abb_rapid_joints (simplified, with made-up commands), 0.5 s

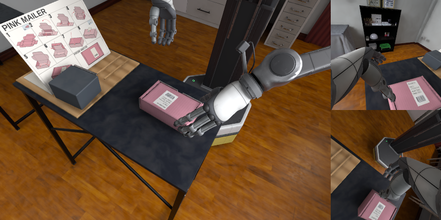R joints 100 54 -126 128 87 -34 -99, 513 -172 910, 51 19 -84, -86 6 -51, 43, tips 14 21 134, 25 80 135, 7 80 135, -11 81 131. L joints 60 47 -90 90 17 -17 118, 709 66 881, -3 -62 -79, -100 5 0, 104, tips 8 12 132, 25 -114 134, 6 -114 135, -11 -115 131. Torso joints 781. Base. Camera 1060 160 1308, -57 -28 -78, -52 85 7
T_ROB_R: MoveAbsJ [99.9,54.3,-125.8,128.1,86.9,-34.2,-99.3], v10, fine, tool0;
T_ROB_R: g_MoveTo 42.7;
T_ROB_R: Set_thumb [13.8,21.3,133.9];
T_ROB_R: Set_index [24.7,80.2,135.0];
T_ROB_R: Set_middle [6.8,80.2,135.3];
T_ROB_R: Set_ring [-11.2,81.0,131.2];
T_ROB_L: MoveAbsJ [60.1,47.0,-90.4,89.7,17.3,-17.3,117.8], v10, fine, tool0;
T_ROB_L: g_MoveTo 103.7;
T_ROB_L: Set_thumb [8.5,12.0,132.3];
T_ROB_L: Set_index [25.1,-113.8,134.0];
T_ROB_L: Set_middle [6.1,-113.9,135.0];
T_ROB_L: Set_ring [-11.0,-115.1,130.5];
Set_torso [780.8];
Set_base [0.0,0.0,0.0];

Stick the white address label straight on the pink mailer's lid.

Stop;
